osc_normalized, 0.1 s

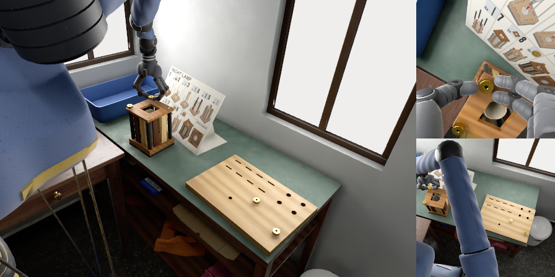R 743 230 965, -1 0 -100, 33 -95 0, 26, tips 0 -25 159, 15 24 160, -15 23 160. Camera -178 -670 1611, 70 44 -56, 56 -83 5

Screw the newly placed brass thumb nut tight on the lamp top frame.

[0.000, 0.001, 0.000, 0.000, 0.007, 0.269, 0.66, 0.000, 0.000, 0.000, 0.000, 0.000, 0.000, 0.000, 0.000, 0.000]
